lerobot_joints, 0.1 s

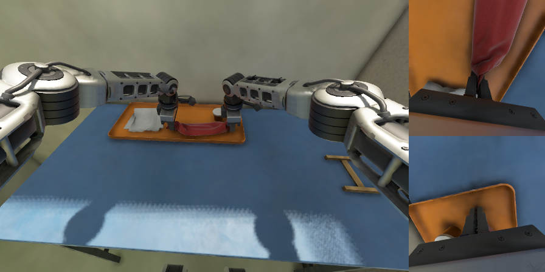R joints 85 3 -108 40 91 -72 -50, 609 -93 22, 13 -11 -99, -99 2 -13, 5. L joints 89 15 -116 51 -82 65 -53, 607 162 22, 14 8 -99, -99 1 -14, 5. Torso joints 385. Base. Camera 121 4 460, 70 3 -71, 4 -100 0
{"right_j1.pos": 84.5, "right_j2.pos": 3.0, "right_j3.pos": -108.2, "right_j4.pos": 39.6, "right_j5.pos": 91.3, "right_j6.pos": -71.9, "right_j7.pos": -49.9, "right_grip.pos": 4, "left_j1.pos": 89.1, "left_j2.pos": 14.8, "left_j3.pos": -116.0, "left_j4.pos": 51.3, "left_j5.pos": -82.5, "left_j6.pos": 65.4, "left_j7.pos": -52.9, "left_grip.pos": 5, "t1.pos": 384.5, "forward.pos": 0.0, "left.pos": 0.0, "turn_left.pos": 0.0}

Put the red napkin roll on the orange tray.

{"right_j1.pos": 84.3, "right_j2.pos": 3.0, "right_j3.pos": -108.3, "right_j4.pos": 39.5, "right_j5.pos": 91.0, "right_j6.pos": -71.4, "right_j7.pos": -49.8, "right_grip.pos": 6, "left_j1.pos": 88.8, "left_j2.pos": 14.4, "left_j3.pos": -116.0, "left_j4.pos": 50.7, "left_j5.pos": -82.5, "left_j6.pos": 65.2, "left_j7.pos": -53.2, "left_grip.pos": 6, "t1.pos": 384.5, "forward.pos": -0.1, "left.pos": 0.0, "turn_left.pos": 0.0}
